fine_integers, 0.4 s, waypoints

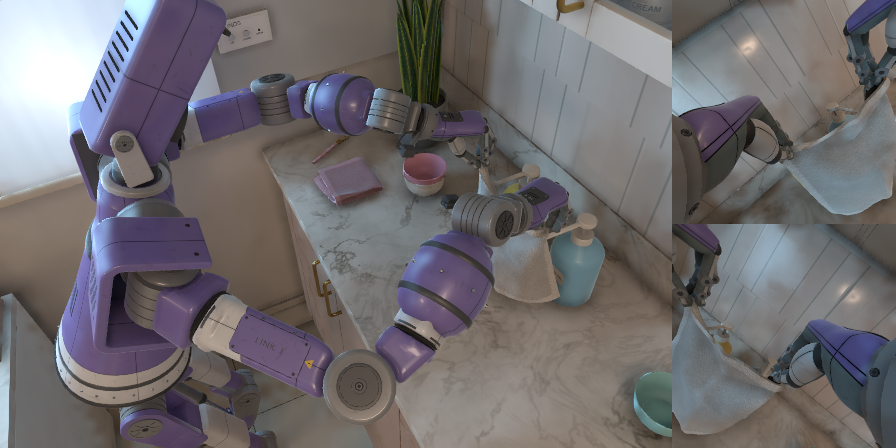R 662 -253 283, 42 11 -90, 87 22 44, 0, tips 15 36 126, 23 49 125, 4 49 126, -13 47 122. L 662 -67 284, 41 -12 -90, -87 25 -43, 0, tips 14 -36 125, 20 -51 126, 4 -51 126, -12 -47 122. Camera 132 -775 983, 21 68 -70, 92 -38 -9
66248,-25268,28292,17328,22236,5088,0,1536,3605,12553,2268,4858,12505,389,4898,12600,-1292,4726,12206,66158,-6725,28397,-16999,22664,-5142,0,1430,-3588,12547,1988,-5064,12553,365,-5109,12594,-1249,-4738,12196

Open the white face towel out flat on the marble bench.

55315,-25406,17944,21428,19868,3079,0,1626,5545,11876,2047,3965,12074,451,4292,12274,-1292,4722,12207,55261,-6552,18063,-17334,23895,-3501,0,1612,-5658,11850,1956,-3987,12113,470,-4559,12330,-1248,-4771,12192
